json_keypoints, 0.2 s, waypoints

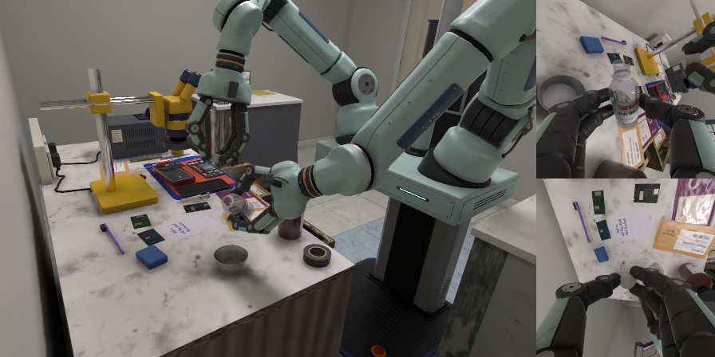R 664 -60 215, 25 10 -96, -96 16 -24, 11, tips 0 -18 175, 15 16 178, -15 16 178. L 637 4 111, 36 -78 -52, -26 -62 74, 36, tips 0 29 176, 15 -29 178, -15 -29 177. Camera 975 577 459, -54 -75 -39, -82 57 5
{"right": {"points": [633.7, -71.7, 330.4, 679.1, -62.6, 218.6, 649.0, -57.6, 211.2], "thumb": [0.0, -17.9, 175.4], "index": [15.2, 15.6, 177.6], "middle": [-15.2, 16.3, 177.5]}, "left": {"points": [593.5, 97.5, 172.9, 629.8, -12.7, 131.5, 644.2, 21.6, 90.2], "thumb": [0.0, 29.3, 176.0], "index": [15.2, -28.8, 177.7], "middle": [-15.2, -28.7, 177.5]}}

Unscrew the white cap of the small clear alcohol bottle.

{"right": {"points": [633.7, -71.6, 330.5, 673.6, -61.6, 217.3, 654.4, -58.5, 212.6], "thumb": [0.0, 7.6, 162.8], "index": [15.2, -6.4, 167.6], "middle": [-15.2, -5.2, 167.9]}, "left": {"points": [594.5, 103.2, 167.1, 629.6, -2.3, 117.7, 634.2, 22.5, 85.1], "thumb": [0.0, 2.0, 165.8], "index": [15.2, -6.4, 170.0], "middle": [-15.2, -6.0, 169.7]}}
